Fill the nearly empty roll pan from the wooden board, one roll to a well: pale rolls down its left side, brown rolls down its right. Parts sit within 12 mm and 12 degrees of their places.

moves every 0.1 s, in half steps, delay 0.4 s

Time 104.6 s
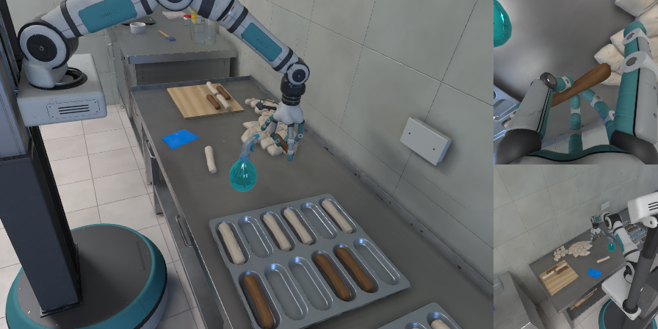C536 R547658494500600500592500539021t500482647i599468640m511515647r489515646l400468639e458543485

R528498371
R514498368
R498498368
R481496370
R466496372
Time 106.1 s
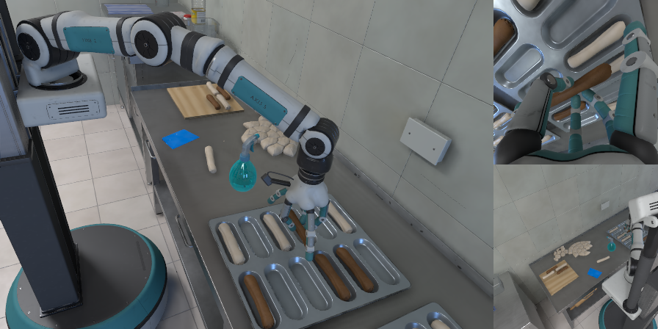C536 R545658396501600500592500538021t500482647i599468640m511515647r489515647l401468640e457562438

R498496501
hold
B500497500
B500487500
B500472499
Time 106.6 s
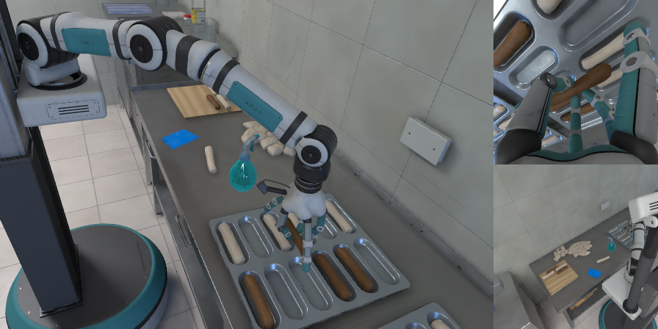C536 R543658392500600500592500538021t500482647i599468640m511515647r489515647l401468640e456563436

B500460499
B500456499
B500461499
B500474499
hold
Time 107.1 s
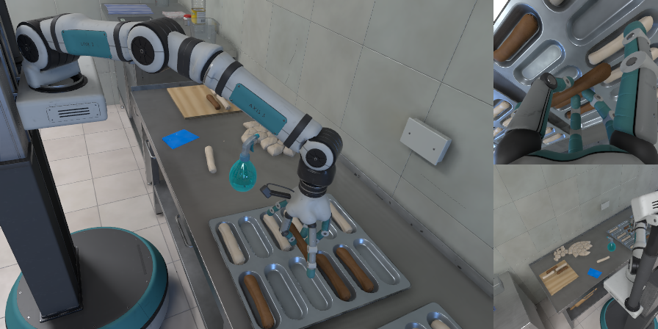C536 R546657385501600499593500538021t500482647i599468640m511515647r489515646l401468640e458563431

hold
hold
hold
hold
hold
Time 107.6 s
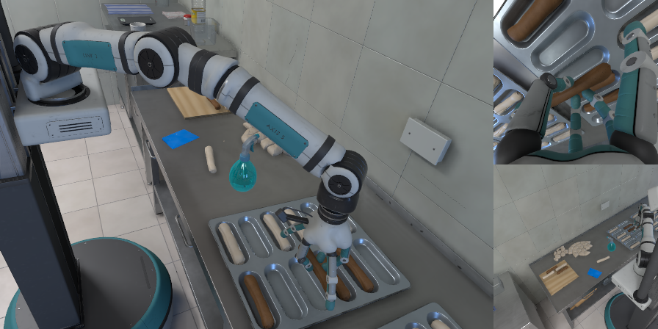C536 R552658371500600500593500538021t500482647i599468640m511515647r489515646l401468640e465563415

hold
hold
hold
hold
R500520502
